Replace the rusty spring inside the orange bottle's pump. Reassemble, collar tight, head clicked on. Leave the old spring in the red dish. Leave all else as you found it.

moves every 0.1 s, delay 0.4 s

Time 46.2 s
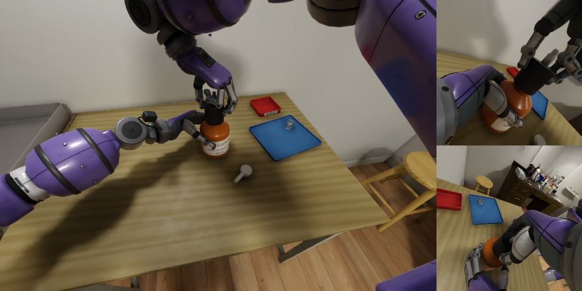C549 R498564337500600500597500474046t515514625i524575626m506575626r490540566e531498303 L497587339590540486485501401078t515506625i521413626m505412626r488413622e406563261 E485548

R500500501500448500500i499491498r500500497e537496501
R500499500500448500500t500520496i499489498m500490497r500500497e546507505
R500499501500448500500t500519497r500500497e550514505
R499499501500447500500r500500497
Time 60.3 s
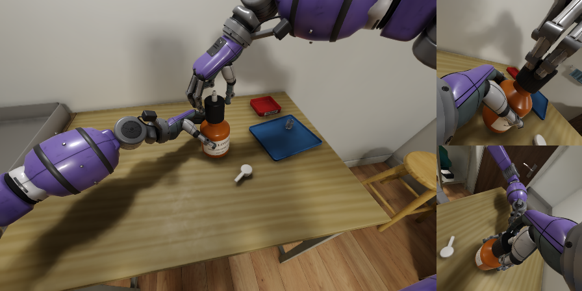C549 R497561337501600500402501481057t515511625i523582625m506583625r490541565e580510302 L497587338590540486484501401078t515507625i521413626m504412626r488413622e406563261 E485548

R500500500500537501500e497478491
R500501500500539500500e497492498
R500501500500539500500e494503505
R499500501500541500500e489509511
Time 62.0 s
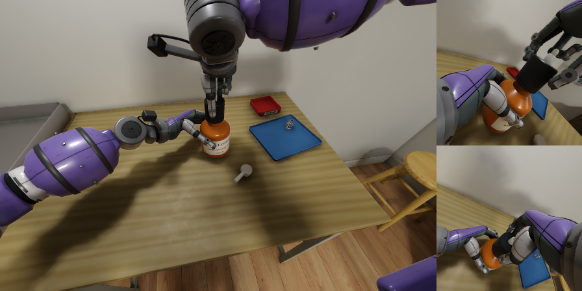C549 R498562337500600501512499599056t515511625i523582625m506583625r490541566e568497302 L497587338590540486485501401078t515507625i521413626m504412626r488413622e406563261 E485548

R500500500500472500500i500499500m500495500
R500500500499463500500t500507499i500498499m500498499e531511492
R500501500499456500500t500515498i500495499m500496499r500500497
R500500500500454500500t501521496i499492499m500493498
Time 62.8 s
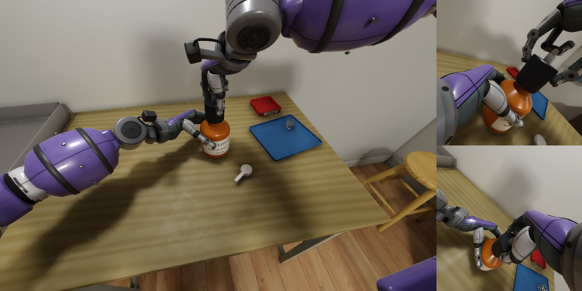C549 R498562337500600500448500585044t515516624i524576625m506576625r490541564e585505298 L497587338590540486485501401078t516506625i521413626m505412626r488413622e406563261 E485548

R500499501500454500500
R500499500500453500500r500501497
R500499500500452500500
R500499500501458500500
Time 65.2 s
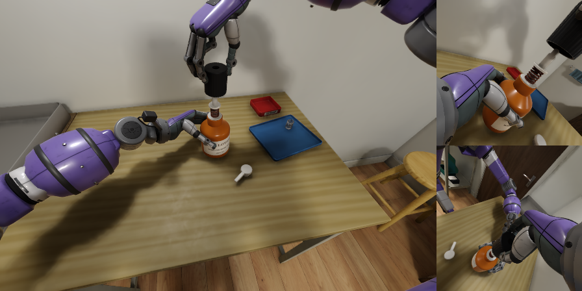C549 R500540335500600501410500457043t516517625i524575626m507575625r490543556e577511304 L497587338590540486484501401078t516506625i521413626m505412626r488413622e406563261 E485548

R533529474499509500500e543515468
R531534476499509500500e539519467
R529537478500509500500e534519466
R528537478500509500500
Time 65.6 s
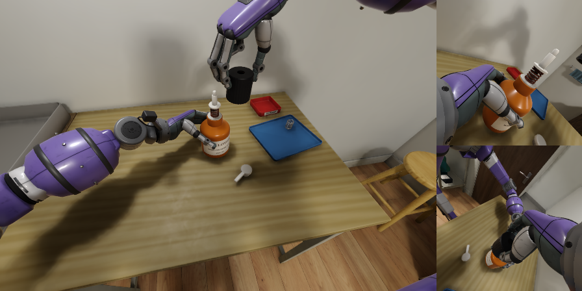C549 R514542324500600501405500469043t516517625i524575626m507575625r490543556e596515293 L497587338590540486485501401078t516506625i521413626m505412626r488413622e406563261 E485548

R528536478499508500500
R529537478499508500500
R529536479500509500500
R528537479500509500500
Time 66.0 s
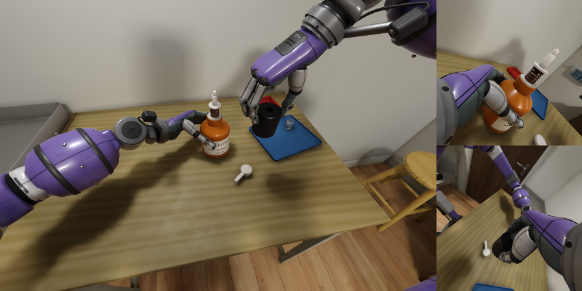C549 R527557313500600501402500483043t516517625i524575626m507575625r490543556e612523277 L497587338590540486485501401078t516506625i521413626m505412626r488413622e406563261 E485548

R524538481500508500500
R519538485500508500500
R511534492500507500500
R504528497500505500500t503520496m499491498
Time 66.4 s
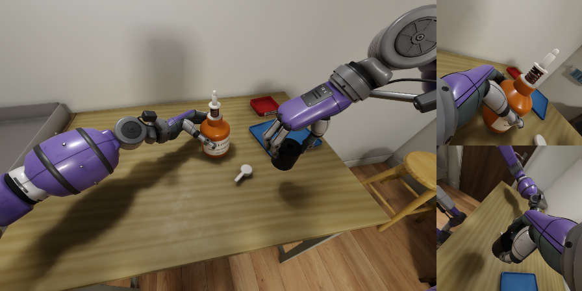C549 R540573303499600501400499496043t516517625i524575626m507575625r490543556e622530258 L497587338590540486485501401078t516506625i521413626m505412626r488413622e406563261 E485548

R500519500
R500512501500501499500
R500505501
hold
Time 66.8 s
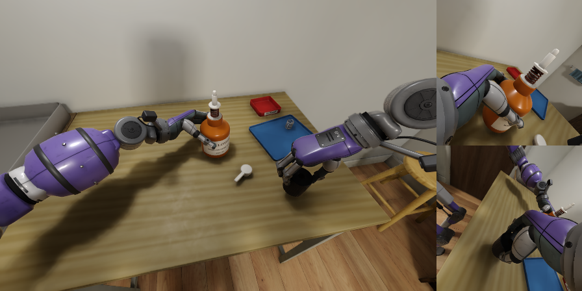C549 R547589298499600501400499507043t516517625i524575626m507575625r490543556e624531249 L497587338590540486485501401078t516506625i521413626m505412626r488413622e406563261 E485548

hold
R500501501500499500500t500510499i499495499m500495499
Rt499500500i500499500m500499500
Rt500499500i500501500m500501500
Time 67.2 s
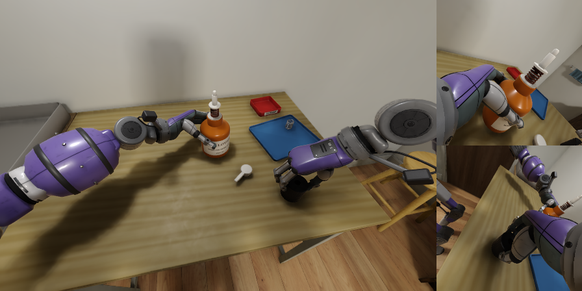C549 R546593298500600501400500509043t517517625i524575626m506575625r490543556e624531250 L497587338590540486485501401078t516506625i521413626m505412626r488413622e406563261 E485548

R500502500t500499500i500502500m500502500
Rt501499500i500503500m500503500
R500500500t500498500i500503500m500503500
R500489500t500495500i500506500m500505500r500498504
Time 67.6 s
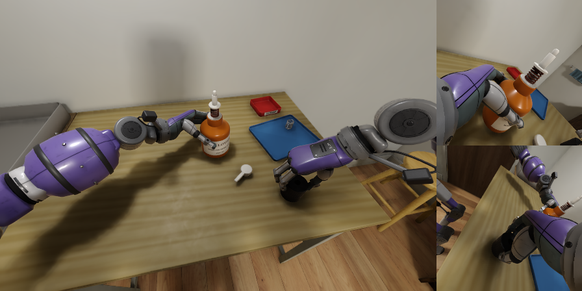C549 R546593298500600501400500508046t516515625i524576626m506576626r490543556e624531250 L497587338590540486485501401078t516506625i521413626m505412626r488413622e406563261 E485548

R499478501t499497500r500499505
R495469505499501500500t499498500i500503500r500499505
R488465510t499500500r500499505
R479465517r500499505
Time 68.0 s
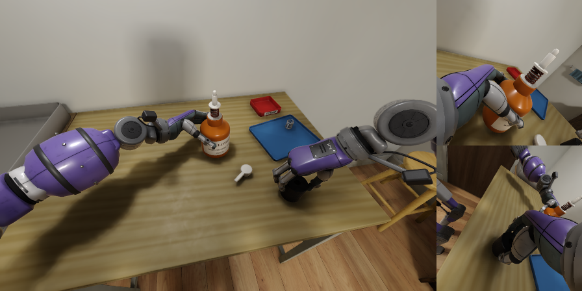C549 R546591298500600501400500508052t517513625i524580626m506580626r490543557e624531249 L497587338590540486485501401078t516506625i521413626m505412626r488413622e406563261 E485548

R472465522r500499504
R469465525t499500500
R468465525e479485543 Le500499500
R468466525e477482540
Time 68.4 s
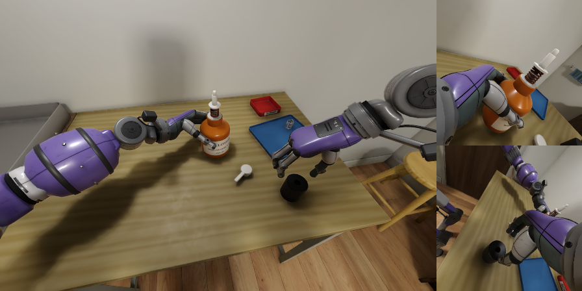C549 R541577302500600501400500509057t516511625i524583626m506582625r490541564e623530256 L497587338590540486485501401078t516506625i521413626m505412626r488413622e406563261 E485548

R468466525e475482537
R467467526e472480535
R468468526
R466473527
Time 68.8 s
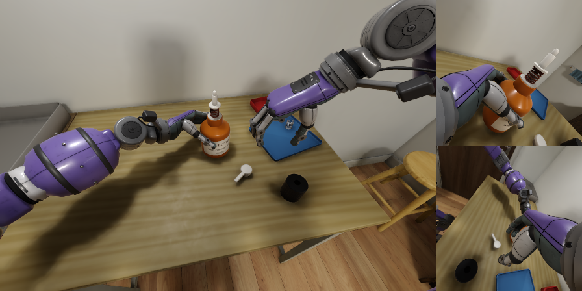C549 R528562313500600501400500509057t515511625i524583626m506582625r490541566e614524275 L497587338590540486485501401078t516506625i521413626m505412626r488413622e406563261 E485548

R463480529
R463489529
R467498526
R475507520
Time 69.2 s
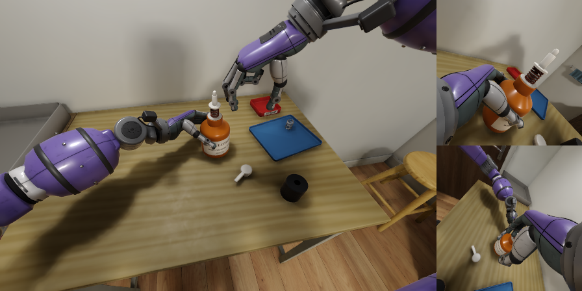C549 R513548324500600500400500509057t515511625i524583626m506582625r490541566e600516290 L497587338590540486485501401078t516506625i522413626m505412626r488413622e406563261 E485548

R485517513e487502508
R493527507
R498532503
R501530501
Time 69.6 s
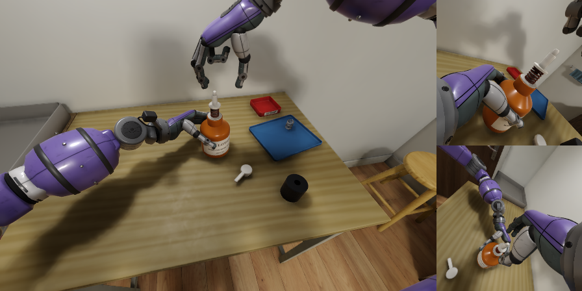C549 R499546335500600500400500508057t515511625i524583626m506582625r490541566e586514300 L497587338590540486485501401078t516506625i522413626m505412626r488413622e406563261 E485548

R501524500
R500513500
hold
R500500500
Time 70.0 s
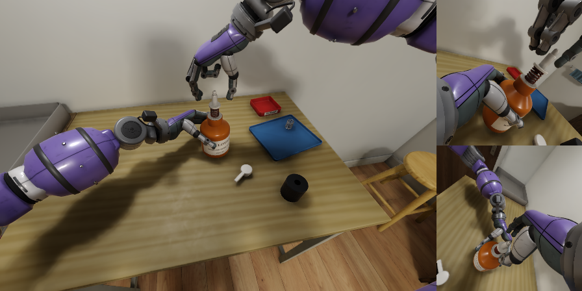C549 R498558337500600500400500509057t515511625i524583626m506582625r490541566e585518301 L497587338590540486485501401078t516506625i522413626m505412626r488413622e406562261 E485548

hold
R500500500t500502500i500498500m500497500
R500504501t500504500i500495500m500495500
R499509501499500500500m500495500
R499511501t500504500i500495500m501495500
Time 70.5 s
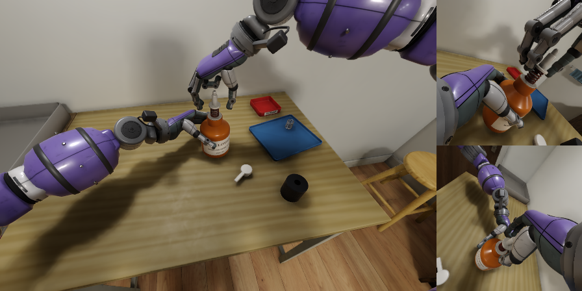C549 R498562337500600501400500509057t515511625i524583626m506582625r490541566e586520301 L497587338590540486485501401078t516506625i522413626m505412626r488413622e406562261 E485548

R500509501t500504500i500495500m501495500
Rt500504500i500494500m500495500
Rt500504500i500494500m500495500
R500500500t500505500i500494500m500495500
Rt500505500i500494500m500495500
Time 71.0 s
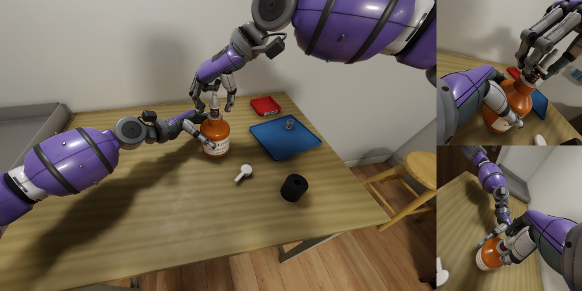C549 R497565337500600500400500509046t515515625i524577626m506576626r490541566e586521302 L497587338590540486485501401078t516506625i522413626m505412626r488413622e406562261 E485548

Rt500506500i500494500m500494500
Rt500506500i500494500m500494500
Rt500506500i500494500m500494500
Rt500506500i500494500m500494500
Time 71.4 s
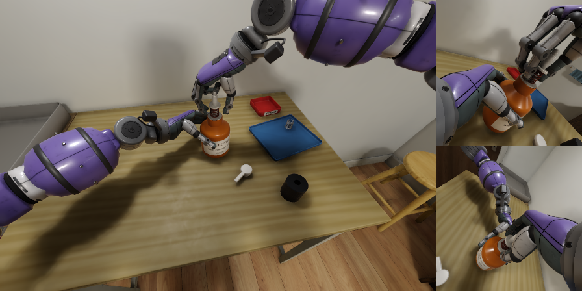C549 R497566337500600500400500509034t515520625i524569626m506569626r490541566e586521301 L497587338590540486485501401078t516506625i522413626m505412626r488413622e406562261 E485548

Rt500506500i500493500m500494500
Rt500501499m500499499
Rt501513496i499493497m499494497r500500499
Rt502525491i497489495m499489494r500500497
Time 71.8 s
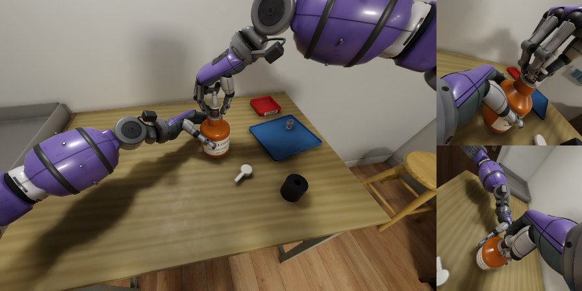C549 R497566337500600500400500509020t515527625i524562626m506562626r490541566e586521301 L497587338590540486485501401078t516506625i522413626m505412626r488413622e406562261 E485548

Rt503529489i497488494m499487494
Ri497487495r500500497
Ri498486494r500500497
Ri497485494m500487494
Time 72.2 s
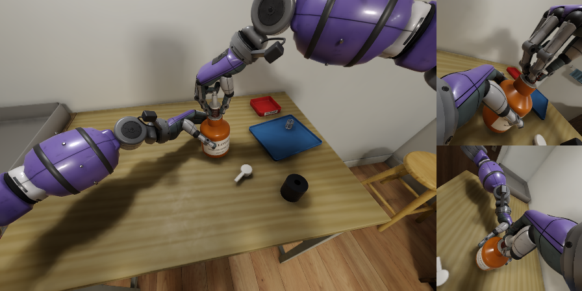C549 R497566337500600500400500509015t515529624i524559626m506560625r490541565e586522301 L497587338590540486485501401078t516506625i522413626m505412626r488413622e406562261 E485548

Rt502528489r500500497
hold
Rt503529488i497484494m499486493r500501497
R500496501t503530488
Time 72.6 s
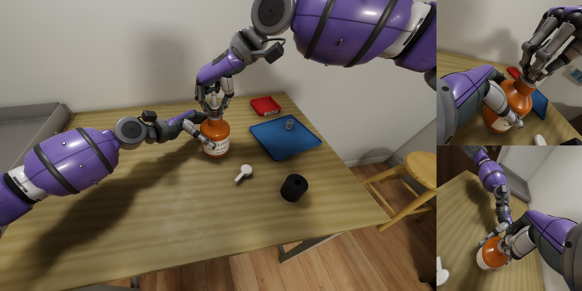C549 R498566337500600500400500509013t516531624i524559625m506559625r490541561e586522301 L497587338590540486485501401078t516506625i522413626m505412626r488413622e406562261 E485548

R500491501r500501498e499492499
R499485500
R500482501r499501499
R505481506500501500500
